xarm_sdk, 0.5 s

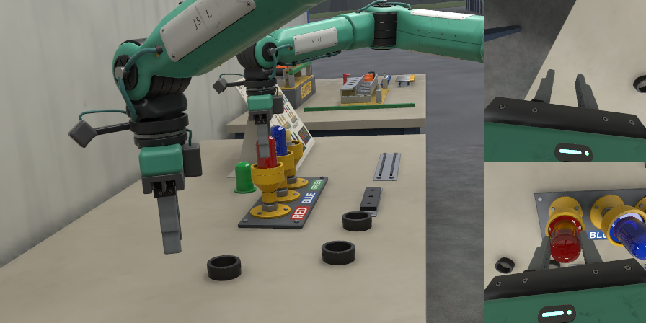R 635 -195 155, 0 0 -100, 14 -99 0, 45. L 603 406 181, 0 0 -100, 36 -93 0, 34. Base. Camera 297 1076 442, 29 -93 -23, -96 -28 -8
right.set_servo_cartesian([635.0, -195.2, 154.6, -179.9, 0.2, 8.2])
right.set_gripper_position(344)
left.set_servo_cartesian([603.0, 406.0, 181.3, -179.7, 0.0, 21.0])
left.set_gripper_position(264)
base.move(0.0, 0.0, 0.0)

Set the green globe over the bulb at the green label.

right.set_servo_cartesian([634.6, -195.1, 160.1, -179.9, 0.2, 8.2])
right.set_gripper_position(491)
left.set_servo_cartesian([603.0, 405.9, 181.3, -179.7, 0.0, 21.0])
